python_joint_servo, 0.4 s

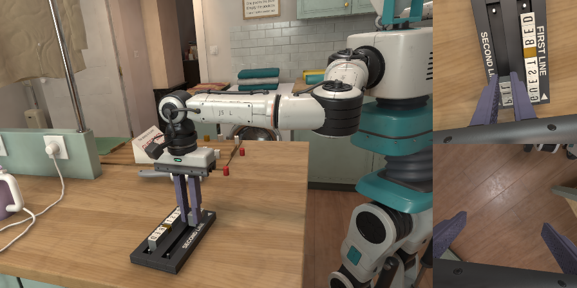R joints -18 122 24 116 -61 80 -145, 374 -343 174, 0 0 -100, 0 100 0, 128. L joints 98 132 -93 88 85 -93 -95, 58 708 45, 0 0 -100, 77 64 0, 19. Torso joints 393. Base. Camera -518 904 433, 85 -41 -34, -46 -89 -8
right.servo_j([-0.313, 2.134, 0.423, 2.020, -1.063, 1.394, -2.530])
right.gripper.move(0.128)
left.servo_j([1.706, 2.306, -1.619, 1.531, 1.477, -1.622, -1.654])
left.gripper.move(0.019)
torso.move(0.393)
base.move(0.000, 0.000, 0.000)

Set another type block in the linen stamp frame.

right.servo_j([-0.314, 2.134, 0.423, 2.019, -1.063, 1.394, -2.531])
left.servo_j([1.713, 2.307, -1.647, 1.535, 1.473, -1.600, -1.649])
left.gripper.move(0.000)
